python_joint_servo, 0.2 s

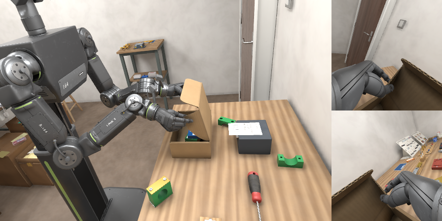R joints 11 5 -31 107 -44 -65 127, 576 -93 168, 85 36 -39, 39 -92 0, 0, tips 14 33 104, 13 49 106, 5 38 53, -9 36 47, -18 35 43. L joints 9 2 -26 108 -42 -60 121, 579 95 166, 83 -39 -39, -42 -91 0, 0, tips 15 -32 104, 16 -48 106, 5 -38 52, -8 -36 47, -18 -35 43. Torso joints 822. Base. Camera 673 -723 589, -23 83 -50, 97 17 -16
right.servo_j([0.191, 0.086, -0.547, 1.872, -0.767, -1.138, 2.221])
right.gripper.move(0.000)
right.move_thumb(0.014, 0.033, 0.104)
right.move_index(0.013, 0.049, 0.106)
right.move_middle(0.005, 0.038, 0.053)
right.move_ring(-0.009, 0.036, 0.047)
right.move_little(-0.018, 0.035, 0.043)
left.servo_j([0.148, 0.032, -0.461, 1.878, -0.738, -1.039, 2.117])
left.gripper.move(0.000)
left.move_thumb(0.015, -0.032, 0.104)
left.move_index(0.016, -0.048, 0.106)
left.move_middle(0.005, -0.038, 0.052)
left.move_ring(-0.008, -0.036, 0.047)
left.move_little(-0.018, -0.035, 0.043)
torso.move(0.822)
base.move(0.000, 0.000, 0.000)

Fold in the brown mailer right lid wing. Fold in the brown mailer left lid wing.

right.servo_j([0.174, 0.108, -0.563, 1.873, -0.765, -1.104, 2.259])
right.move_thumb(0.012, 0.043, 0.101)
right.move_index(0.017, 0.029, 0.098)
right.move_ring(-0.009, 0.035, 0.047)
right.move_little(-0.018, 0.034, 0.044)
left.servo_j([0.131, 0.052, -0.478, 1.878, -0.750, -1.011, 2.155])
left.move_thumb(0.012, -0.040, 0.101)
left.move_index(0.016, -0.030, 0.098)
left.move_ring(-0.009, -0.036, 0.047)
